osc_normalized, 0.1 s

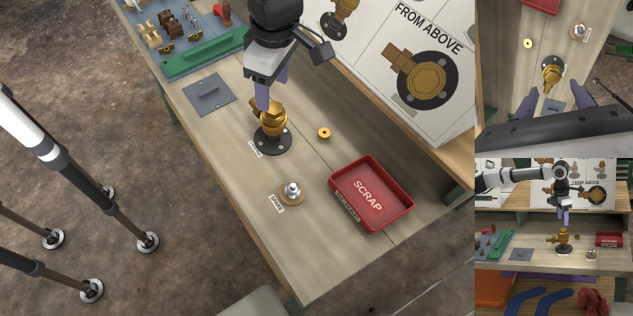R 476 -547 164, 0 0 -100, -97 -24 0, 61. Camera 165 -810 623, 32 40 -86, 70 -71 -7

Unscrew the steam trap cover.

[0.007, -0.004, -0.075, 0.000, 0.000, 0.000, 0.17]
